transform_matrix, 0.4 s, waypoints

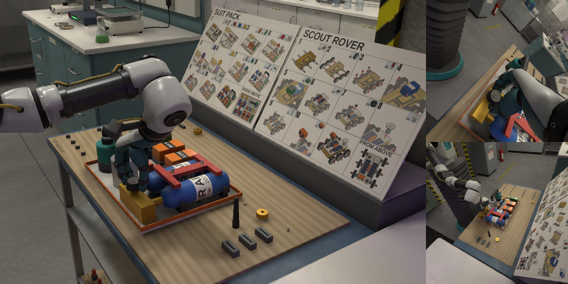R 501 -375 67, 0 0 -100, -1 100 0, 32, tips 15 21 125, 24 68 126, 6 67 126, -10 40 66, -21 39 59. Base. Camera 53 -1090 535, 62 66 -42, 73 -69 0
matrix: -1.000 -0.009 0.000 0.501 -0.009 1.000 0.002 -0.375 0.000 0.002 -1.000 0.067; gripper: 0.032; thumb: 0.015 0.021 0.125; index: 0.024 0.068 0.126; middle: 0.006 0.067 0.126; ring: -0.010 0.040 0.066; little: -0.021 0.039 0.059
base: 0.000 0.000 0.000

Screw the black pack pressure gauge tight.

matrix: -0.774 0.633 -0.002 0.500 0.633 0.774 -0.006 -0.376 -0.002 -0.006 -1.000 0.067; gripper: 0.013; thumb: 0.017 0.043 0.119; index: 0.022 0.057 0.122; middle: 0.005 0.059 0.122; ring: -0.010 0.040 0.061; little: -0.020 0.040 0.055
